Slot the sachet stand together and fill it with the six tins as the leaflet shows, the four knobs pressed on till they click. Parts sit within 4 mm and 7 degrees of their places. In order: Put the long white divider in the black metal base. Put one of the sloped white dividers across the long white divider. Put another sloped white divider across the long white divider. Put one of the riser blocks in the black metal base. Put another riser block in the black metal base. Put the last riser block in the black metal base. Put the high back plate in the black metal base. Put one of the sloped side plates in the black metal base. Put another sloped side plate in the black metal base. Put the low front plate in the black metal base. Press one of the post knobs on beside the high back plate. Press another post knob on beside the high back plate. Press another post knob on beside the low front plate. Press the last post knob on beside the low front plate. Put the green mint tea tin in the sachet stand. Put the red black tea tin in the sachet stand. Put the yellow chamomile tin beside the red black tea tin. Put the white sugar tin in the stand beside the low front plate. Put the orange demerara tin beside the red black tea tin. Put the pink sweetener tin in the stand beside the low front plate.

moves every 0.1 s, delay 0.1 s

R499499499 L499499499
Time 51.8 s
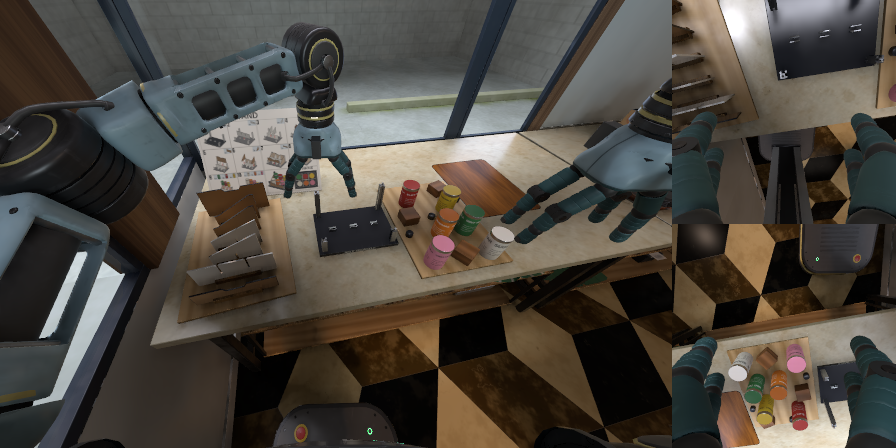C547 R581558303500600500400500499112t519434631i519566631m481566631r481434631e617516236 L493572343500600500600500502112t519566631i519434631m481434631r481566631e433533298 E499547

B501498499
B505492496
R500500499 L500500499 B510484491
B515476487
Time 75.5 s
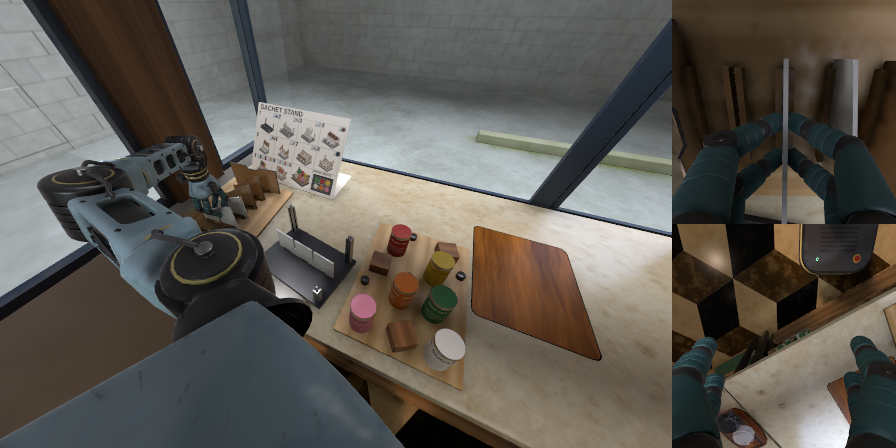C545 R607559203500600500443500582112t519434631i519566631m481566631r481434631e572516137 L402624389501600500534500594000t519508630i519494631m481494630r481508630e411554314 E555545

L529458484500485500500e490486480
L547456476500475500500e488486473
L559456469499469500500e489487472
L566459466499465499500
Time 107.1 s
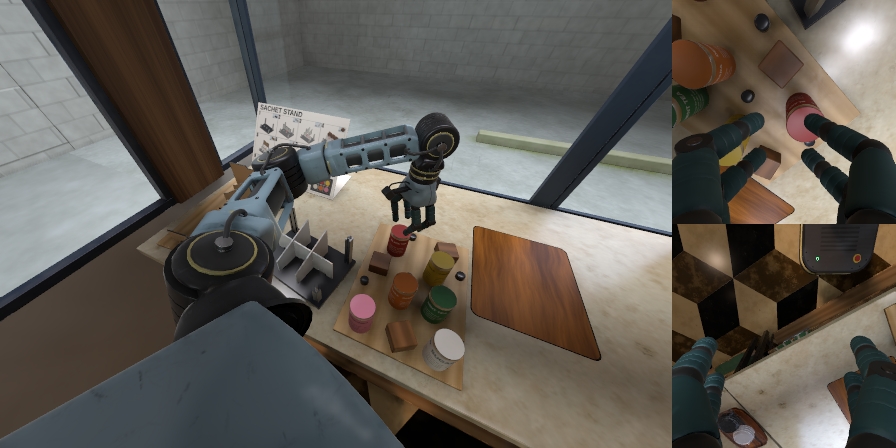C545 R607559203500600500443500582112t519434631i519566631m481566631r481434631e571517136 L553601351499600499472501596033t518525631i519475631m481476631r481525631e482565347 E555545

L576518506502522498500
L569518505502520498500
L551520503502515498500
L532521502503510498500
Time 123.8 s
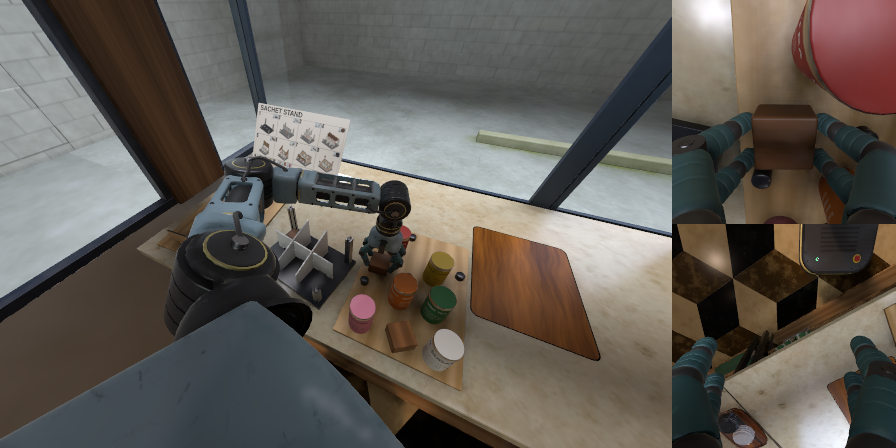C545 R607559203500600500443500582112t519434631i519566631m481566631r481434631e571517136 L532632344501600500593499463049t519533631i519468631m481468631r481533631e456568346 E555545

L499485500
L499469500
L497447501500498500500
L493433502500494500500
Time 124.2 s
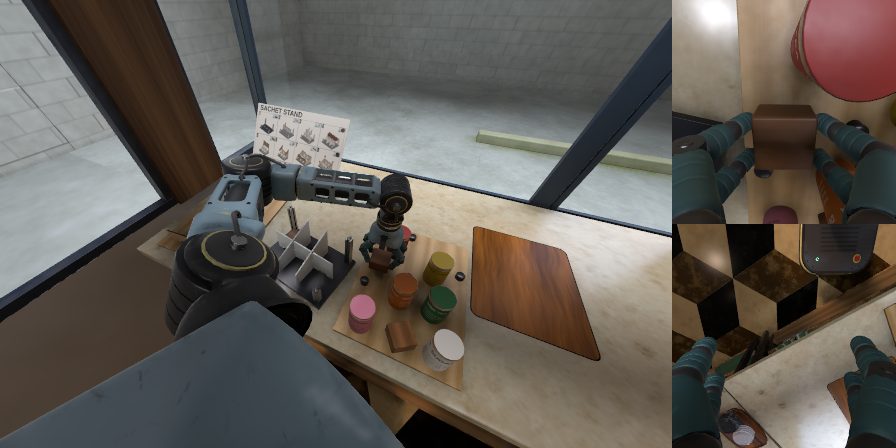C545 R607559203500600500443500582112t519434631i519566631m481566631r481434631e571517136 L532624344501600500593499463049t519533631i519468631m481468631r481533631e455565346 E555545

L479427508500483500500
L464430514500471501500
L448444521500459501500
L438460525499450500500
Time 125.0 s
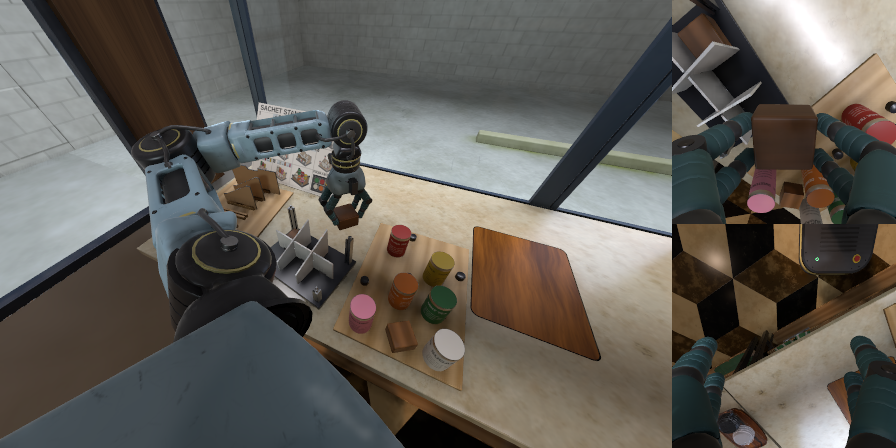C545 R607559203500600500443500582112t519434631i519566631m481566631r481434631e572516136 L501596358501600501586498551048t519533631i519468631m481468631r481533631e428549334 E555545

L452517518500461501500
L466518512500473500500
L481513506500485500500
hold
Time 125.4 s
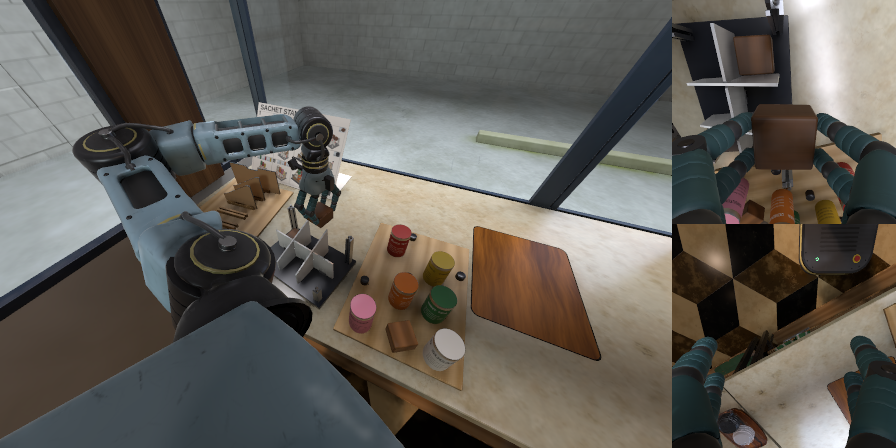C545 R607559203500600500443500582112t519434631i519566631m481566631r481434631e572516137 L488602363501600501561499579048t519533631i519468631m481468631r481533631e420545326 E555545

hold
hold
hold
L500512499501499501500
L500525499
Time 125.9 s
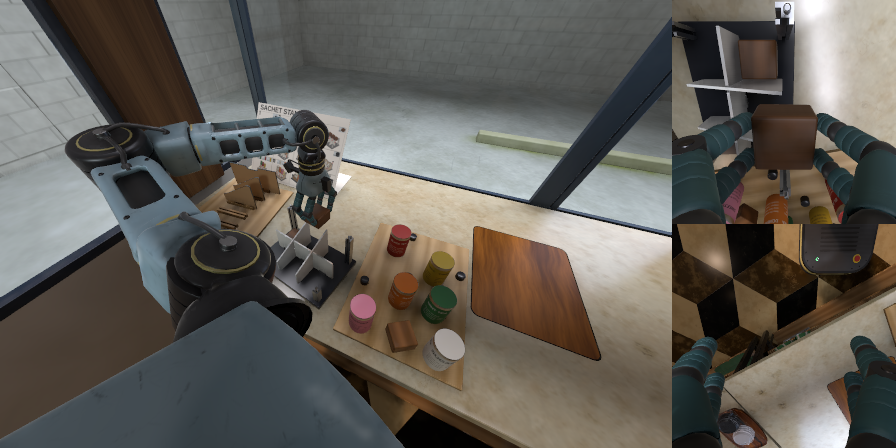C545 R607559203500600500443500582112t519434631i519566631m481566631r481434631e572516137 L487603363501600501560499580048t519533631i519468631m481468631r481533631e420545326 E555545

L500538499500499501500
L500544499
L500547499
L499547499
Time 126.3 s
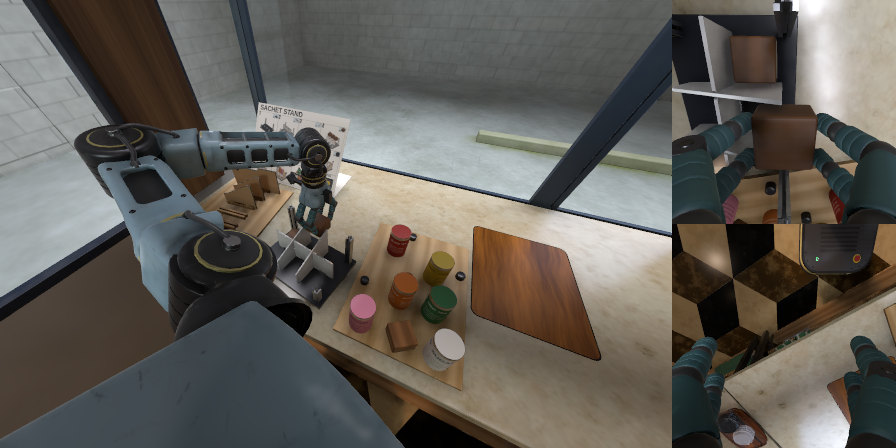C545 R607559203500600500443500582112t519434631i519566631m481566631r481434631e572516137 L488616364500600501559500581048t519533631i519468631m481468631r481533631e422545328 E555545

L499542499
L499535499
L499522499
L499511499501500500500
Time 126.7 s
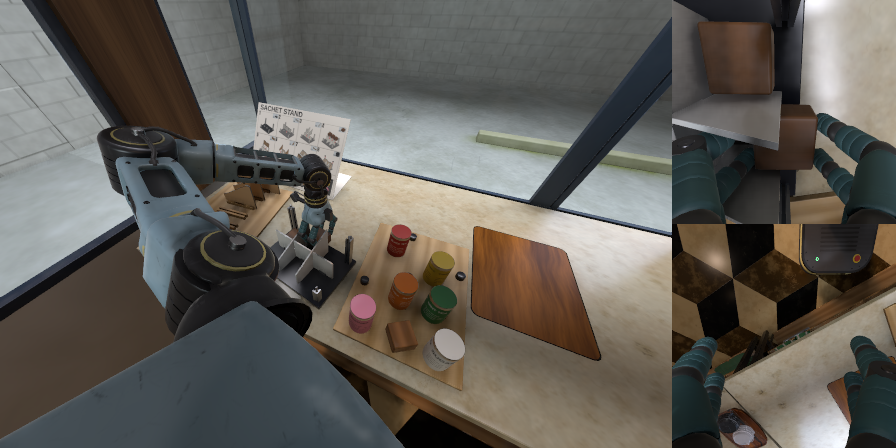C545 R607559203500600500443500582112t519434631i519566631m481566631r481434631e572516136 L488629364500600500559500581048t519533631i519468631m481468631r481533631e425547331 E555545

hold
hold
hold
hold
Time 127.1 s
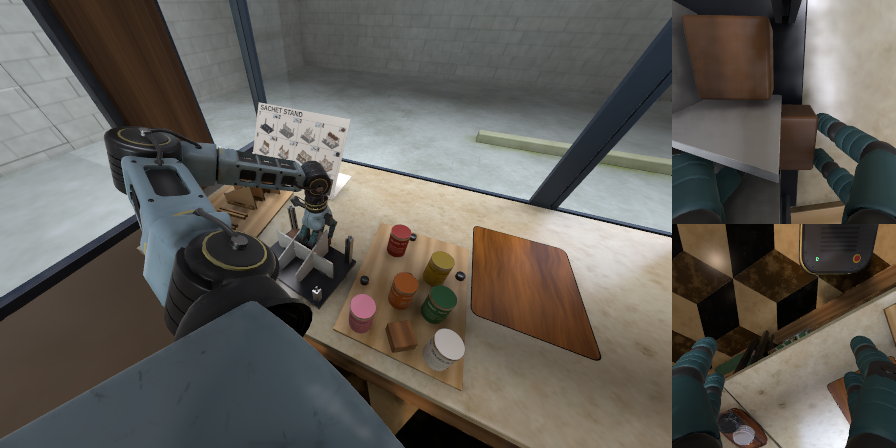C545 R607559203500600500443500582112t519434631i519566631m481566631r481434631e572516137 L488631364500600501559499581051t519534631i519467631m481467631r481534631e425547331 E555545

Lt500495500i500509499m500508499r500491499
Lt500501500i500501500m500501500r500501500
Lt500502500i500498500m500498500r500502500
Lt500504500i500496500m500496500r500504500
Lt500510500i500489500m500489500r500510500
Lt500522500i500477500m500477500r500522500
Lt500520500i500479500m500479500r500521500
Lr500514500
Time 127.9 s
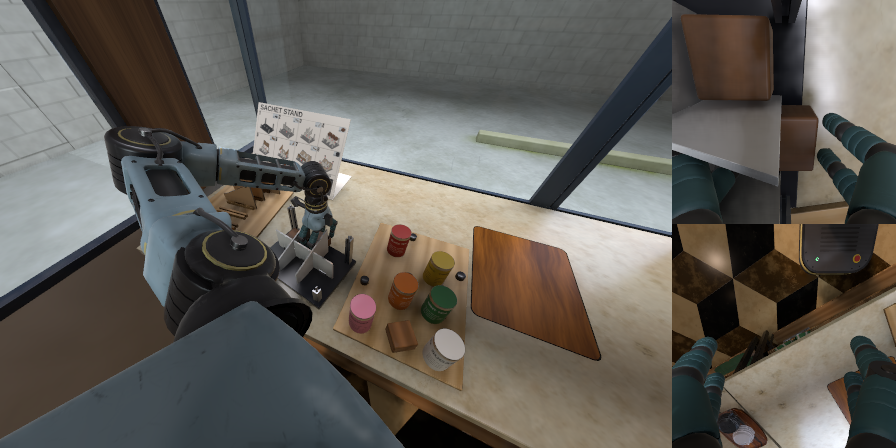C545 R607559203500600500443500582112t519434631i519566631m481566631r481434631e572516137 L488631364499600501559499581081t519550631i519453632m481453632r481548632e425547331 E555545

Lt500504500
hold
L501493500
L502481503500500499500
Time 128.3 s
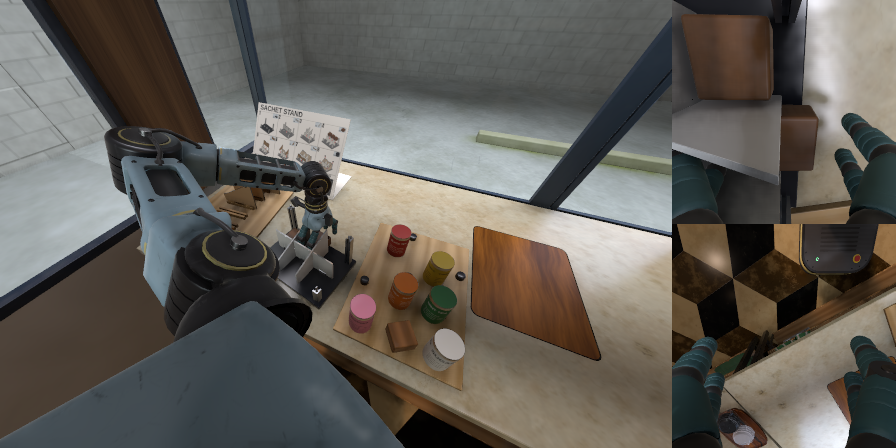C545 R607559203500600500443500582112t519434631i519566631m481566631r481434631e572516137 L488631364499600501559499581098t519558631i519443631m481443631r481557631e425547331 E555545

L507475509504500496500
L514476519510500492500
L520481526515500489500e495502496
L523485531518500487500
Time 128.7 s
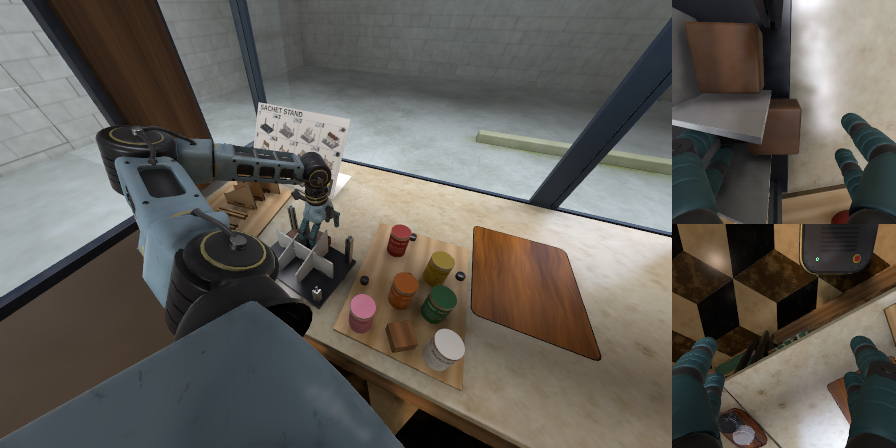C545 R607559203500600500443500582112t519434631i519566631m481566631r481434631e572516137 L491624368505600508558491581098t519558631i519443631m481443631r481557631e423546330 E555545

L524489532520500486500
L523493532520500486500
L517499524516501488500
L507509510
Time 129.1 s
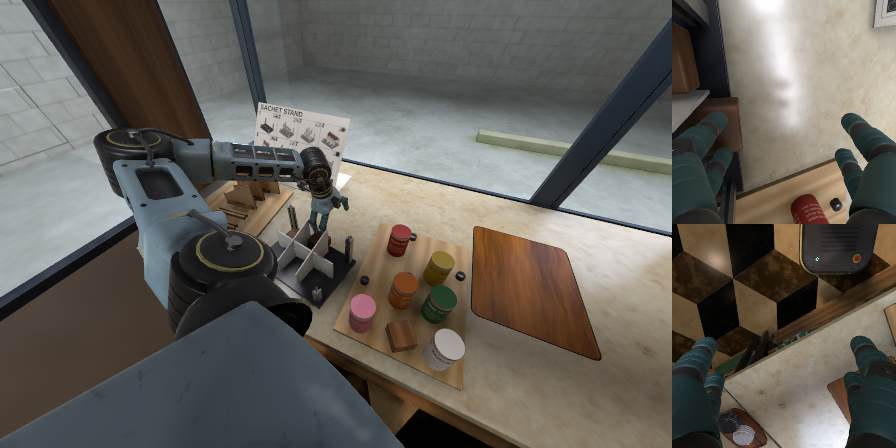C545 R607559203500600500443500582112t519434631i519566631m481566631r481434631e572516137 L499621379519594528555466576099t519558631i519443631m481443631r481558631e423547330 E555545

L498513497503500497500
L491510488500500500500
L488506483498500502500
L487503482497500503500
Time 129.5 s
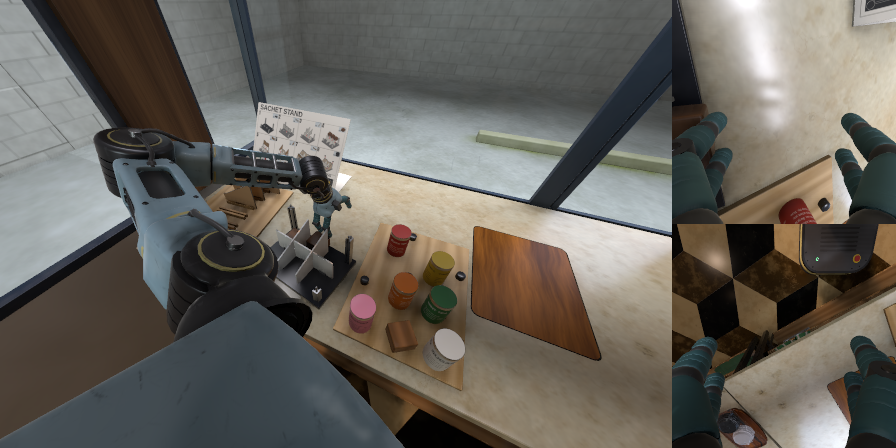C545 R607559203500600500443500582112t519434631i519566631m481566631r481434631e571516136 L499624379523592532554460574099t519558631i519443631m481443631r481558631e422546328 E555545

L489502484
L493500490498500501500
L497500495
hold
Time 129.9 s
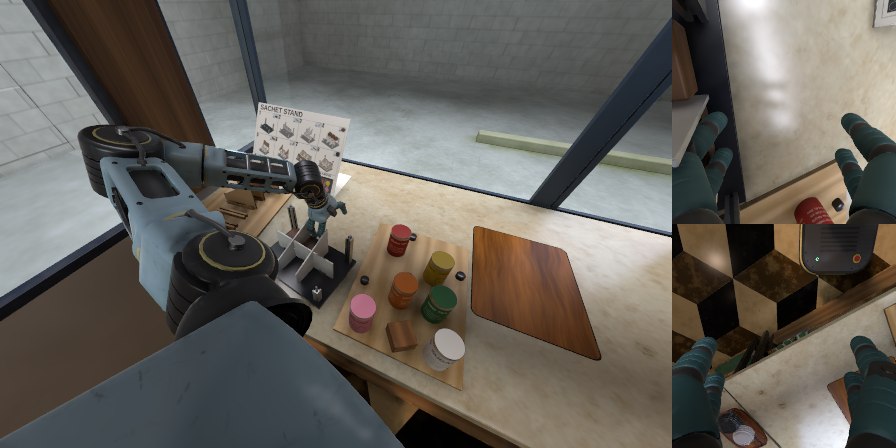C545 R607559203500600500443500582112t519434631i519566631m481566631r481434631e572516137 L496625374521593530555464575099t519558631i519443631m481443631r481558631e421545326 E555545

hold
L502488503499500501500t500495500i500506500m500506500r500495500
L504474505498500502500t500489500i500512500m500512500r500489500
L503454504496500503500t500489500i500512500m500512500r500489500
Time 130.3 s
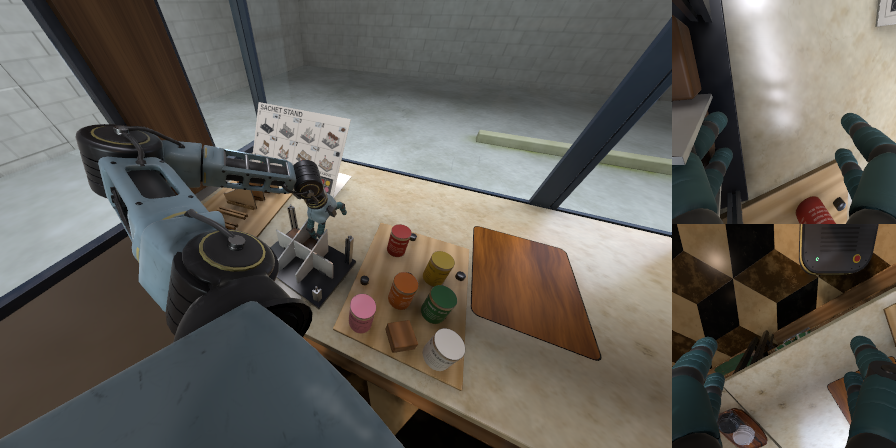C545 R607559203500600500443500582112t519434631i519566631m481566631r481434631e572516137 L496623375520594529555465575093t519555631i519445631m481445631r481555632e421545327 E555545

L504442497494500505500t500497500i500501500m500501500r500498500e500503501
L514442482492504506500t500496500i500506500m500507500r500494500
L528451466492508506500i500503500m500503500r500497500
L541466452493512505500
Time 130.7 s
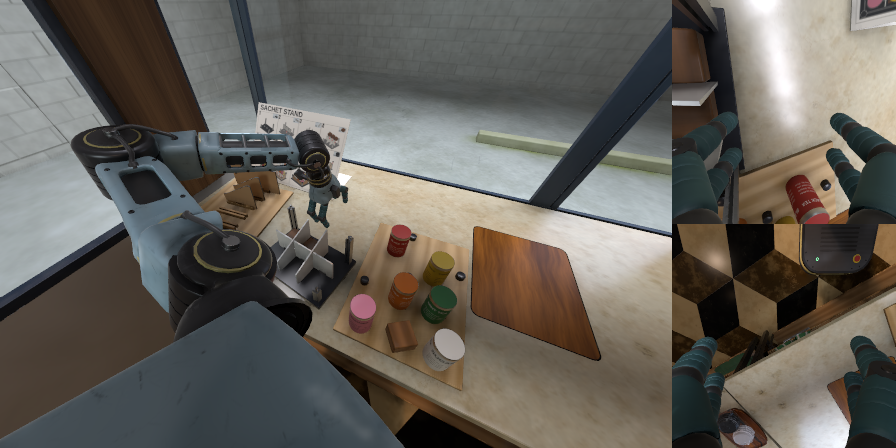C545 R607559203500600500443500582112t519434631i519566631m481566631r481434631e572516137 L499606373516596522558473576077t519547631i519453631m481454631r481547632e422546328 E555545

L549478443494514505500i500503500m500503500r500498500
L551487438494515505500t500494500i500510500m500510500r500491500
L551493434495516505500t500498500i500503500m500503500r500498500
L547498431495516505500t500501500i500498500m500498500
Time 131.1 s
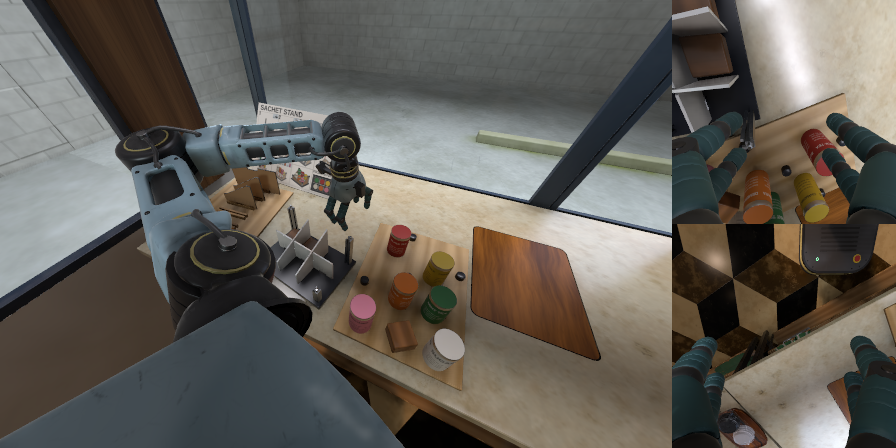C545 R607559203500600500443500582112t519434631i519566631m481566631r481434631e572516137 L515598354513598513571482568066t519542631i519460631m481460631r481542632e434552338 E555545

L542503428495516505500
L535508425495516505500
L529513423496516505500e562521517
L524517422496516505500
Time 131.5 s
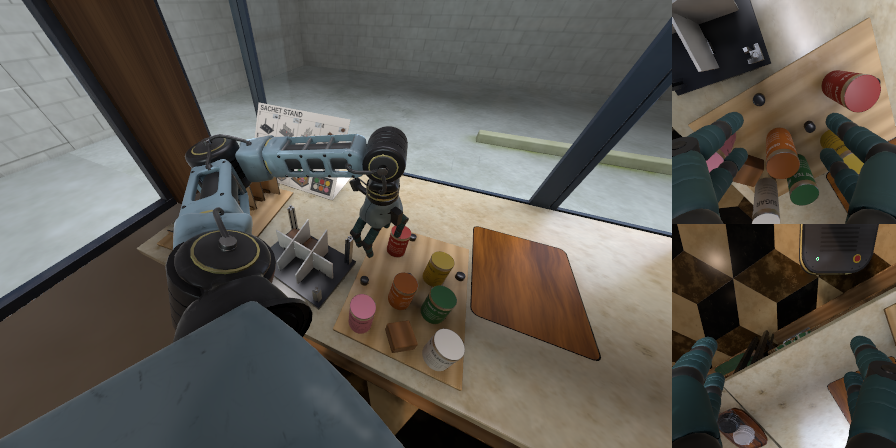C545 R607559203500600500443500582112t519434631i519566631m481566631r481434631e571516136 L528600330508599506583490555071t519544631i519456631m481457631r481543632e454560347 E555545

L520520422496515505500
L517520426496514504500
L514520433497513504500
L509522450498510503500
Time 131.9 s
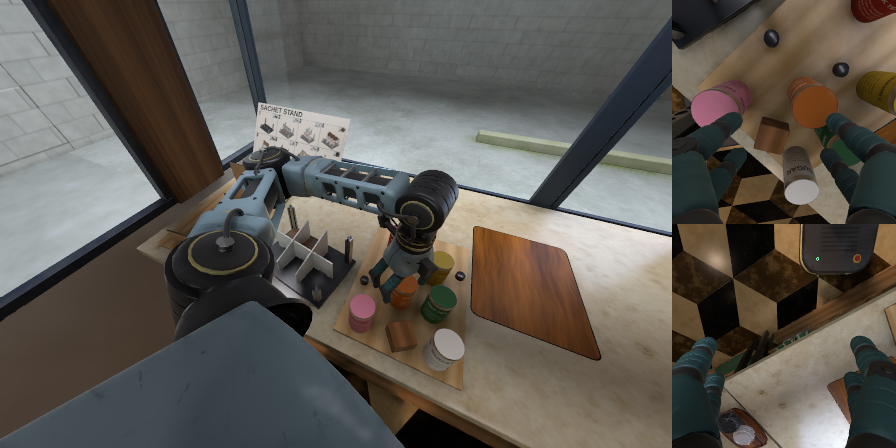C545 R607559203500600500443500582112t519434631i519566631m481566631r481434631e571516137 L535606305503600502592496540072t519544631i519456631m481456631r481543632e475567348 E555545

L505522468498506502500
L502517484
L500509493
hold
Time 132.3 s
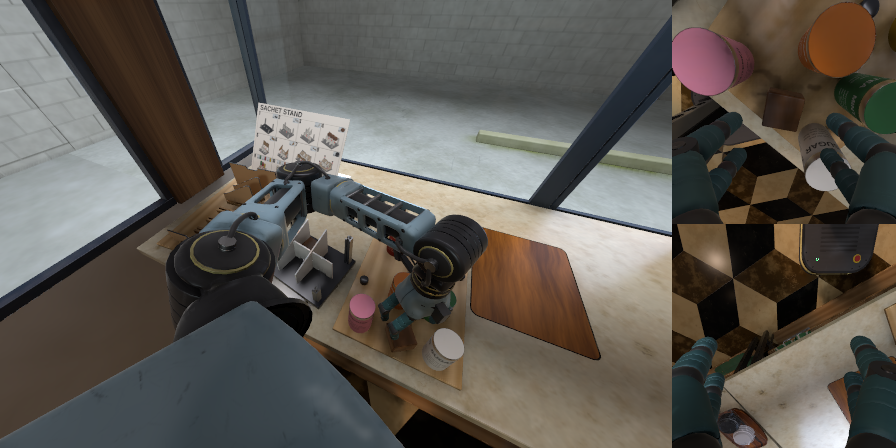C545 R607559203500600500443500582112t519434631i519566631m481566631r481434631e571516137 L537613294500600500594500533072t519544631i519456631m481456631r481543632e482571346 E555545

hold
hold
hold
L499511500
L499524501
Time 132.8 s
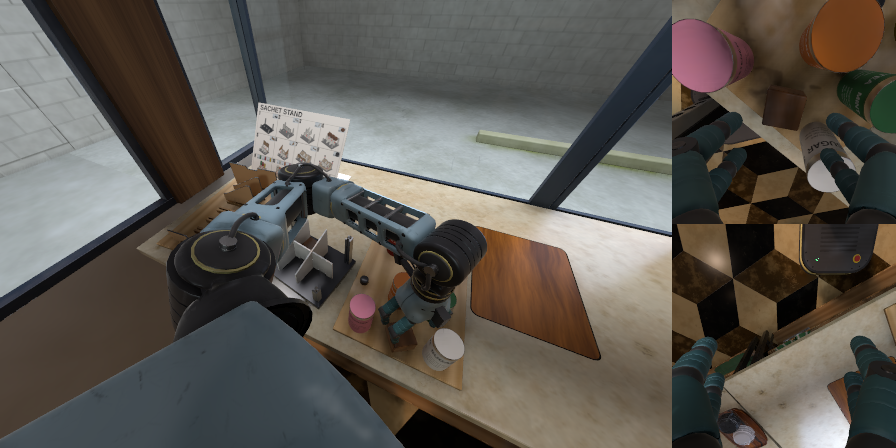C545 R607559203500600500443500582112t519434631i519566631m481566631r481434631e571516137 L537613294501600500594500533072t519544631i519456631m481456631r481543632e482571346 E555545

L499536501500499500500
L498542501
L498540500
L498533500
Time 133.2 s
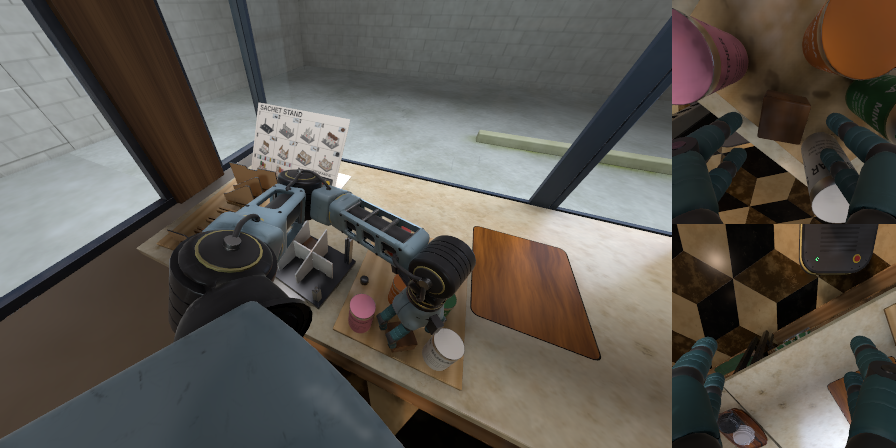C545 R607559203500600500443500582112t519434631i519566631m481566631r481434631e571516137 L537625294500600500594500534072t519544631i519456631m481456631r481543632e480576345 E555545

L498521500
hold
L499503500
hold
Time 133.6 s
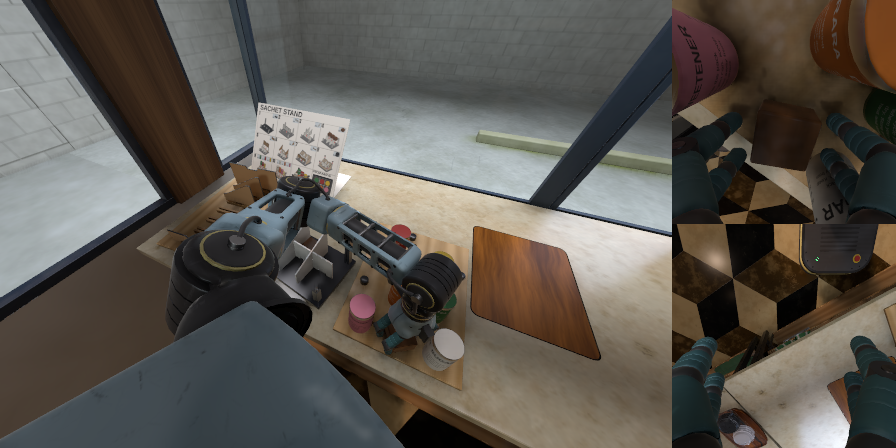C545 R607559203500600500443500582112t519434631i519566631m481566631r481434631e571516137 L537632294500600500594500534072t519544631i519456631m481456631r481543632e479578344 E555545

hold
Lt500489500i500511500m500512500r500489500
hold
Lt500489500i500511500m500511500r500489500
Lt500500499i500501499m500501499r500499499
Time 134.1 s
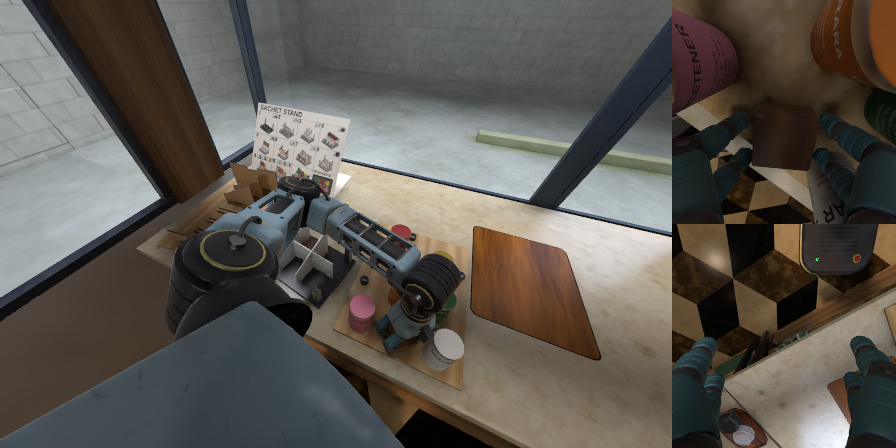C545 R607559203500600500443500582112t519434631i519566631m481566631r481434631e571516137 L537632294500600500594500534053t519534631i519465631m481466631r481534632e479578344 E555545

Lt500498499i500505499m500506499r500495499
Lt500494499i500512498m500513498r500488498
Lt500492499i500513498m500514498r500487498
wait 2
L499485500
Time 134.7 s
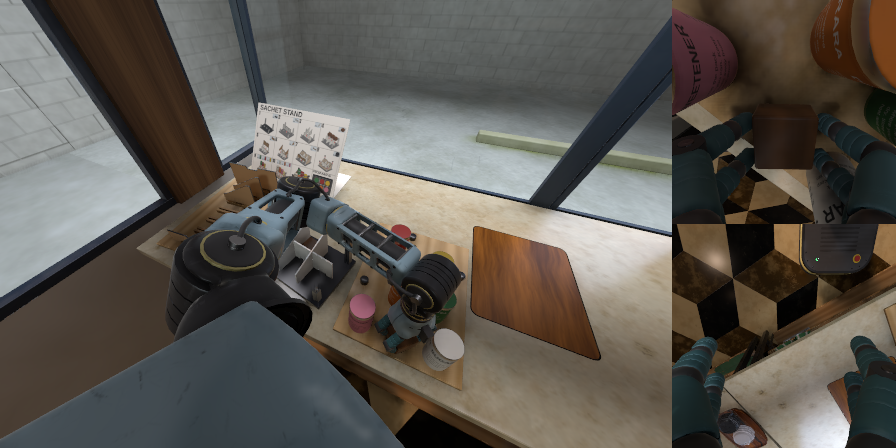C545 R607559203500600500443500582112t519434631i519566631m481566631r481434631e571516137 L537632294500600500594500534049t519534631i519468631m481467631r481533631e479578344 E555545

L499469501
L499448503500499500500
L498435509500497500500
L494431525500494500500
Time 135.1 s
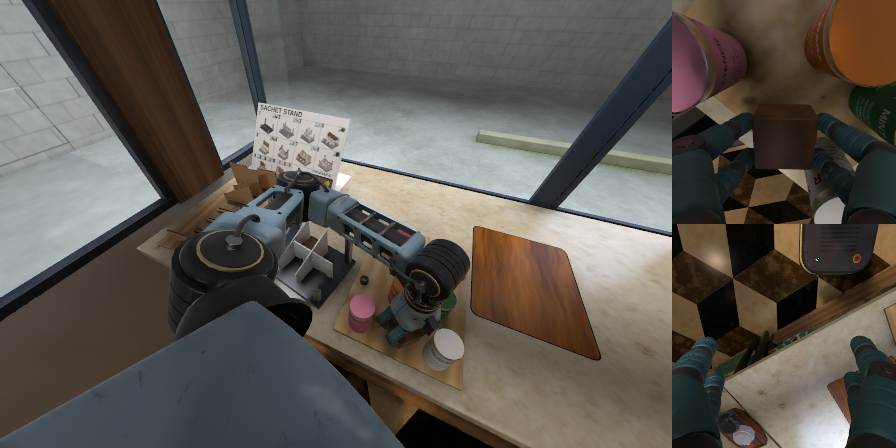C545 R607559203500600500443500582112t519434631i519566631m481566631r481434631e571516137 L537618296501600500593499535049t519534631i519468631m481467631r481533631e480573346 E555545

L489435543500490501500
L484447561500485501500
L479461572500482501500
L471474577500480500500
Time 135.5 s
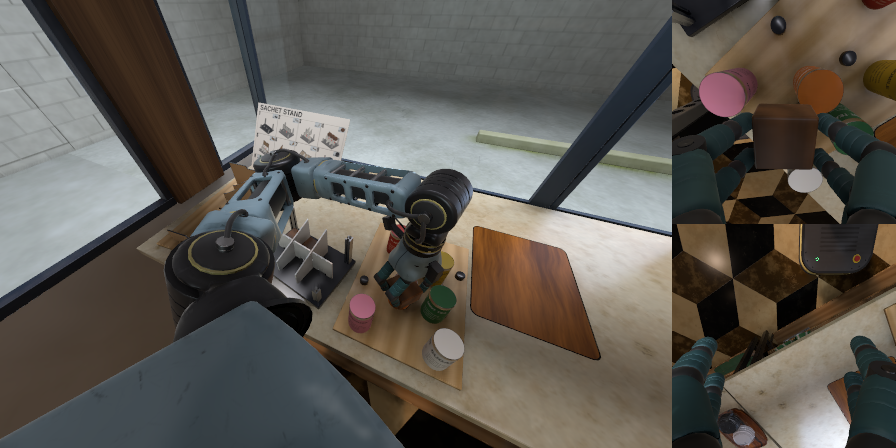C545 R607559203500600500443500582112t519434631i519566631m481566631r481434631e571517137 L533599313501600500587500549049t519534631i519468631m481467631r481533631e467563348 E555545

L463484577500479500500
L452495573501478500500
L444504567501478500500
L440510560501480500500
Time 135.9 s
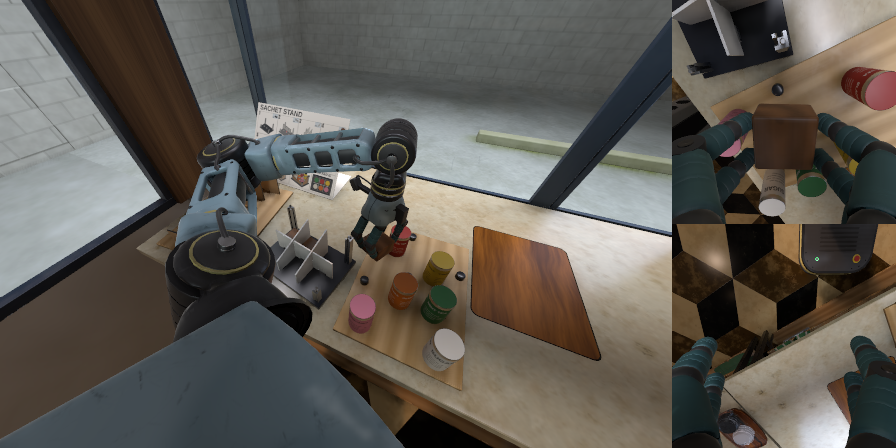C545 R607559203500600500443500582112t519434631i519566631m481566631r481434631e571517136 L519597337501600499573500568049t519534631i519468631m481467631r481533631e444556343 E555545

L441513551501482500500
L452515538501486501500e461484474
L466516526501490501500e477491482
L482511514
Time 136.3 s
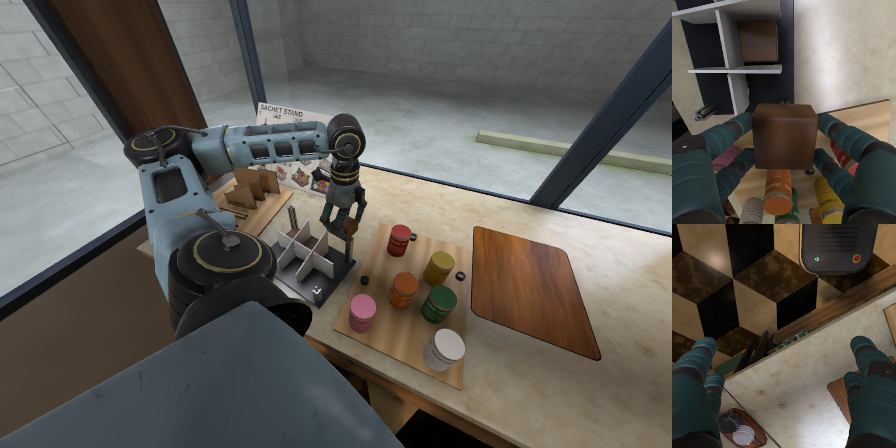C545 R607559203500600500443500582112t519434631i519566631m481566631r481434631e572516137 L503602352501600499560500580049t519534631i519468631m481467631r481533631e429549334 E555545

L492506506
hold
hold
hold
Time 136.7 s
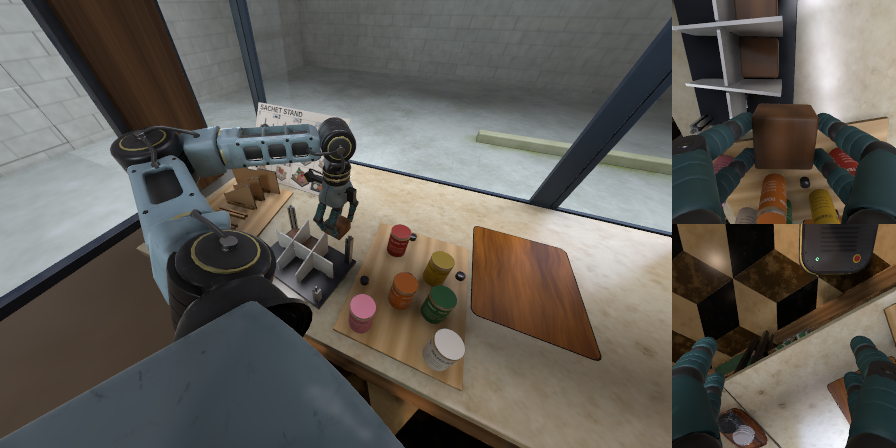C545 R607559203500600500443500582112t519434631i519566631m481566631r481434631e571516136 L501603354501600500558500581049t519534631i519468631m481467631r481533631e427548333 E555545

hold
L500512498501499500500
L500525497502498500500
L500537497
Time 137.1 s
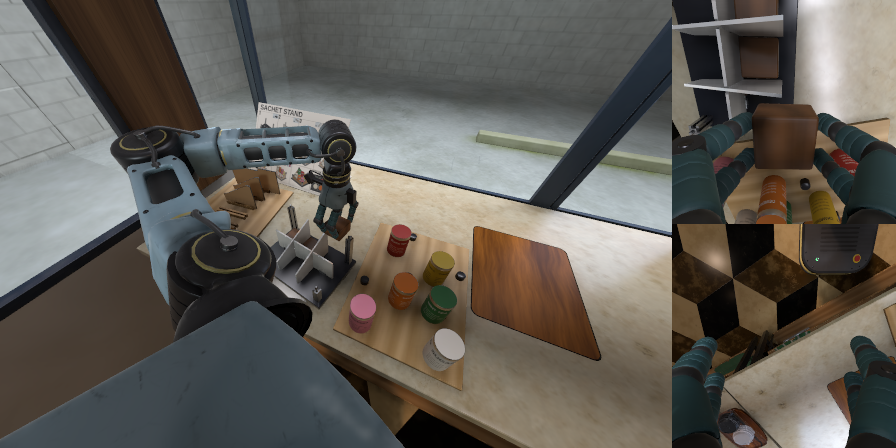C545 R607559203500600500443500582112t519434631i519566631m481566631r481434631e571516137 L501607353501600501557499582049t519534631i519468631m481467631r481533631e427549333 E555545

L500543498
L500546499
L499546499500500500500
L499542499
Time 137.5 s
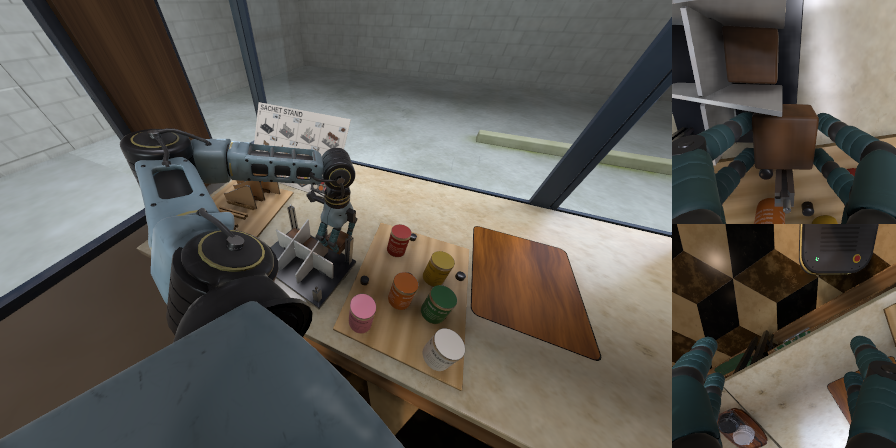C545 R607559203500600500443500582112t519434631i519566631m481566631r481434631e571516136 L502622353500600501557499582049t519534631i519468631m481467631r481533631e429550335 E555545

L499535499
L499522499
L499511499
hold
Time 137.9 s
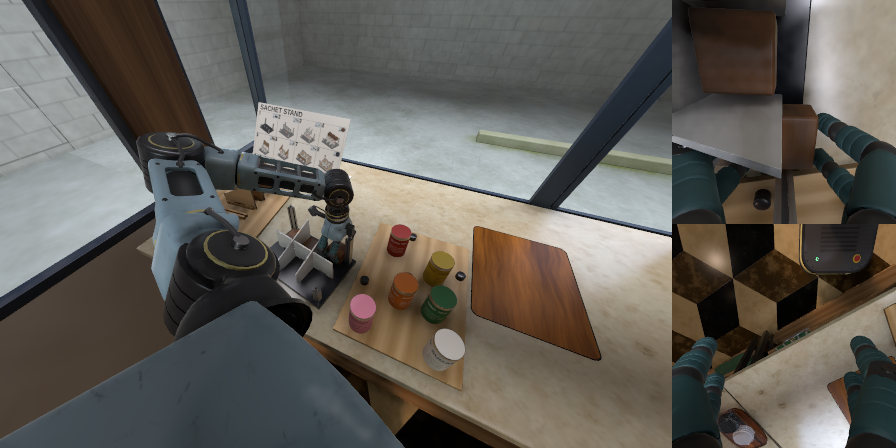C545 R607559203500600500443500582112t519434631i519566631m481566631r481434631e571516136 L501631353500600501557499582049t519534631i519468631m481467631r481533631e431551336 E555545

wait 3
L499499500
hold
hold
L500500499
Lt500496500i500506499m500507499r500492499
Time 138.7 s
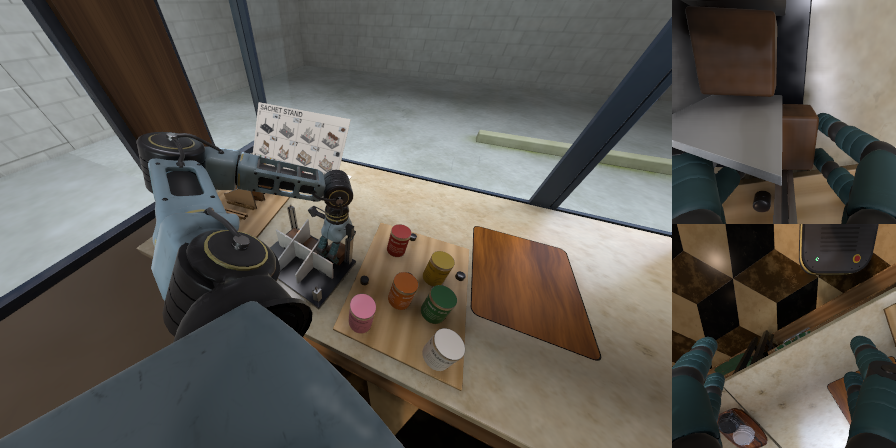C545 R607559203500600500443500582112t519434631i519566631m481566631r481434631e572516137 L502631353500600501557499582051t519534631i519467631m481467631r481534631e431551336 E555545

Lt500499500i500501500m500501500r500499500
Lt500502500i500498500m500498500r500502500
Lt500504500i500496500m500496500r500504500
Lt500508500i500491500m500492500r500508500
Lt500519500i500479500m500480500r500520500
Lt500520500i500478500m500479500r500521500
Lt500514500
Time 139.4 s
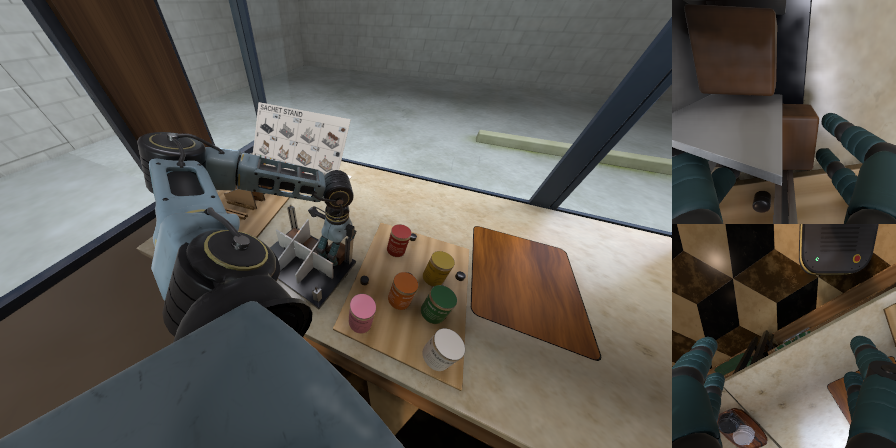C545 R607559203500600500443500582112t519434631i519566631m481566631r481434631e571516137 L502631353500600501557499582077t519548631i519454631m481454631r481546632e431551336 E555545

hold
Li500497500
L500495501
L501484503500501499500
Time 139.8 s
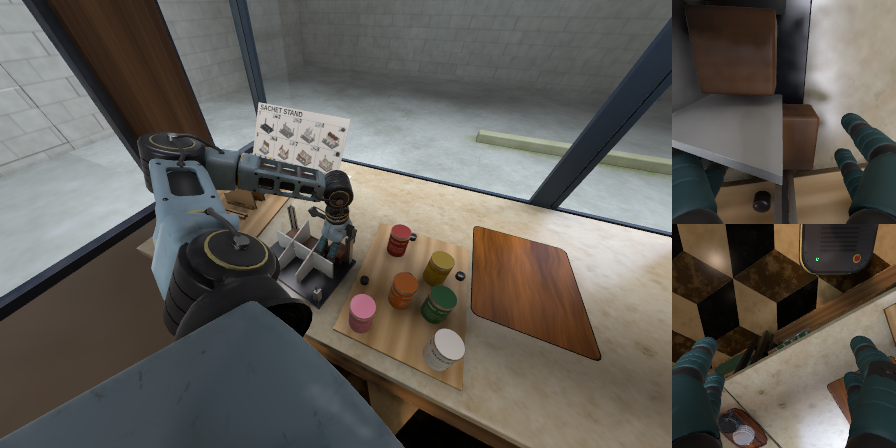C545 R607559203500600500443500582112t519434631i519566631m481566631r481434631e571516137 L502631353500600501557499582099t519558631i519442631m481443631r481557631e431551336 E555545

L505476508503502498500
L512476517509502494500
L518480525514501490500
L522484530518500487500
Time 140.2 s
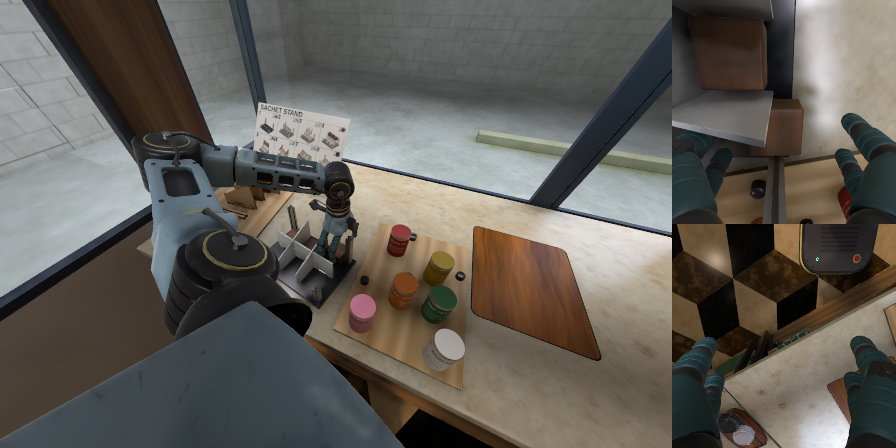C545 R607559203500600500443500582112t519434631i519566631m481566631r481434631e571516137 L504624357504600507558492581099t519558631i519442631m481443631r481558631e430550336 E555545

L523488532519500486500
L524492532520500486500
L520498527517500488500
L510507513511500492500
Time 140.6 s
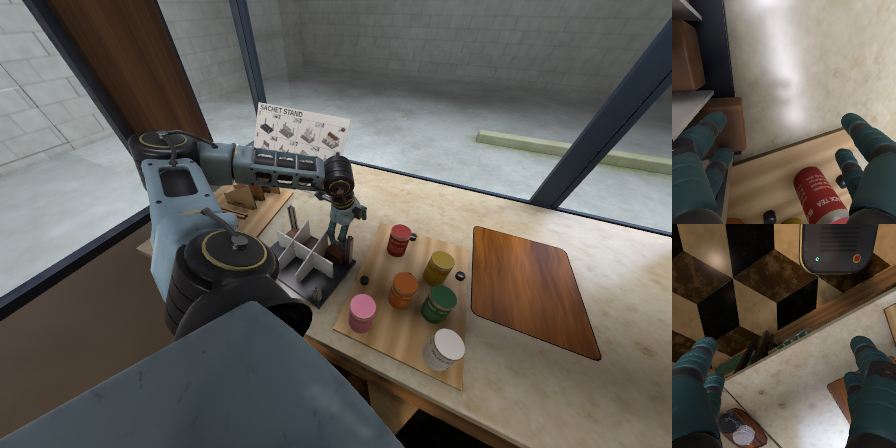C545 R607559203500600500443500582112t519434631i519566631m481566631r481434631e571516137 L512621368519594527555467577099t519558631i519442631m481443631r481558631e430550336 E555545

L499513499505500496500
L492511489500500500500
L488507484498500502500
L487504482497500502500
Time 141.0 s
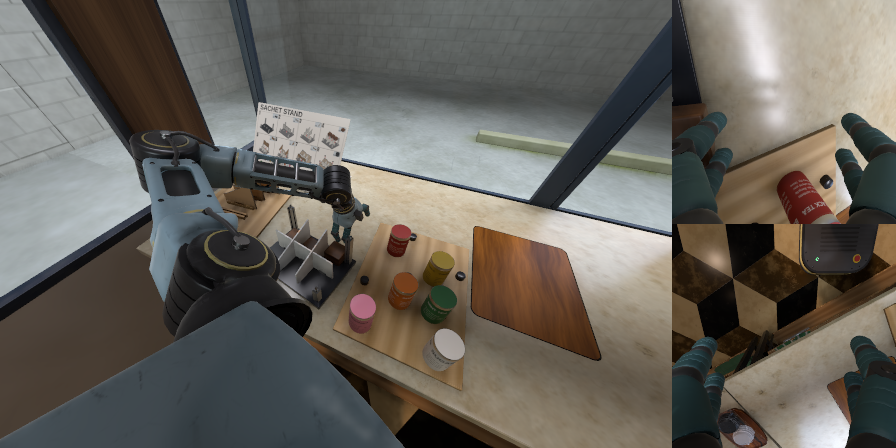C545 R607559203500600500443500582112t519434631i519566631m481566631r481434631e571516136 L513624369523592533553460575099t519558631i519442631m481443631r481558631e429550335 E555545

L488502484497500502500
L492501489
hold
hold
